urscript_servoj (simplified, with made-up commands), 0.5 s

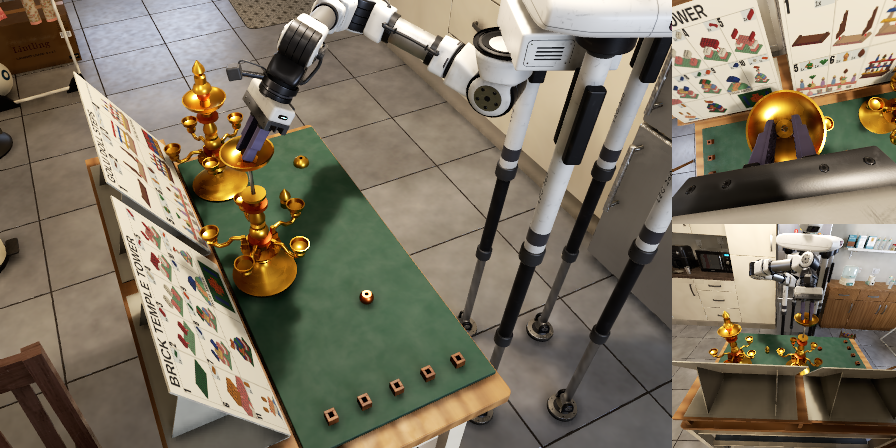R joints 31 106 -71 105 -95 82 51, 758 243 369, 49 25 -84, 45 -89 0, 23. Torso joints 671. Base. Camera 577 1128 1058, 1 -71 -71, -100 -1 -1
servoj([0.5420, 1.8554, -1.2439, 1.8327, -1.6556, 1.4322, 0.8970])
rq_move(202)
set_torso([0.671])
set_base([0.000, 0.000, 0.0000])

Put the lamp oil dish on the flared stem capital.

servoj([0.5534, 1.8078, -1.3084, 1.8937, -1.7226, 1.3842, 0.9398])
rq_move(255)
